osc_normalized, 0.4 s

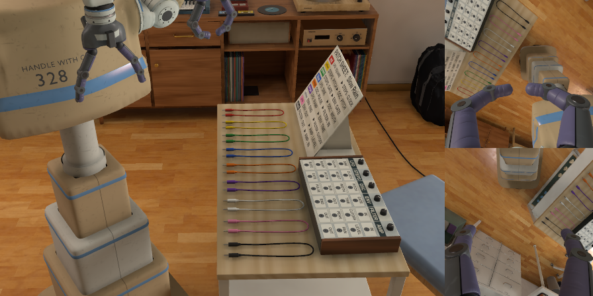R 282 12 1239, 0 0 -100, 0 100 0, 126, tips 0 -74 146, 0 74 147. L 308 268 1294, 0 0 -100, 0 -100 0, 17, tips 0 17 130, 0 -16 131. Base. Camera 1207 -359 1732, -67 48 -57, 59 81 -2

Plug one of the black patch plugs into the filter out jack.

[0.017, -0.005, -0.003, 0.002, 0.006, 0.000, -1.00, 0.000, 0.000, 0.000, 0.000, 0.000, 0.000, 0.018, -0.005, -0.002, 0.001, 0.006, 0.000, 0.72, 0.000, 0.000, 0.000, 0.000, 0.000, 0.000, 0.404, -0.137, -0.333]
